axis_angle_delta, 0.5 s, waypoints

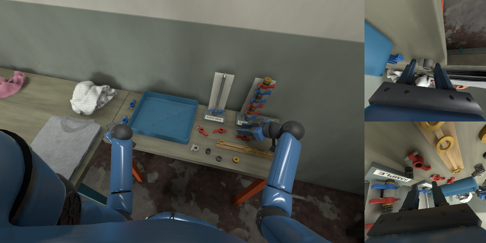R 593 -157 67, 36 61 -71, -86 51 0, 34. L 461 463 20, 34 62 -71, -88 48 0, 47. Base. Camera 100 17 756, 56 13 -82, 23 -97 0

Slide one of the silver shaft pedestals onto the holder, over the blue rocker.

right position: -1.4 -4.1 -0.2; rotation: -0.01 -0.01 1.00 19.9
left position: -0.2 0.0 3.5; rotation: 0.00 0.00 -1.00 7.2
base: 0.0 0.0 0.0
